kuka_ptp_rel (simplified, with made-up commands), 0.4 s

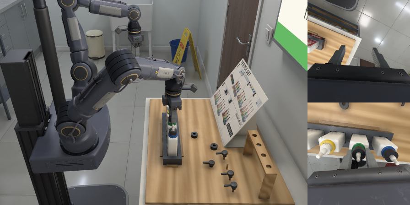R joints 1 38 30 96 -40 66 -139, 464 -88 168, 0 0 -100, 10 -100 0, 32. L joints -9 -8 -15 108 -22 78 12, 320 328 295, 0 0 -100, -23 97 0, 67. Torso joints 538. Base. Camera 292 -1119 907, 7 84 -53, 100 -9 0

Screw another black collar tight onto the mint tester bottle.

R: PTP_REL {A1 -3.85, A2 -1.07, A3 -5.54, A4 -0.13, A5 3.34, A6 -1.50, A7 23.81}
R: GRIP(19.4)
